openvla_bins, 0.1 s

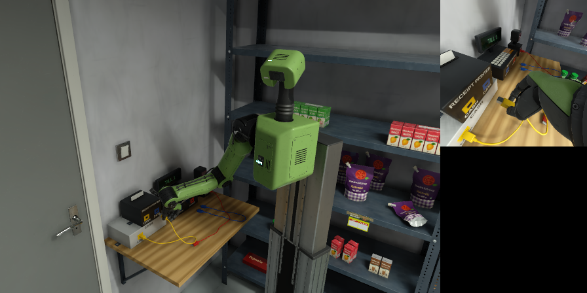R -261 340 1579, -41 80 44, 51 -20 84, 8, tips 16 35 124, 22 60 126, 4 57 125, -13 54 122. Base. Camera 1057, 1 -93 -38

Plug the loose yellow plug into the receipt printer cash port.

118 132 129 128 136 116 0 128 128 128 128 128 128 128 128 128 128 128 128 128 128 128
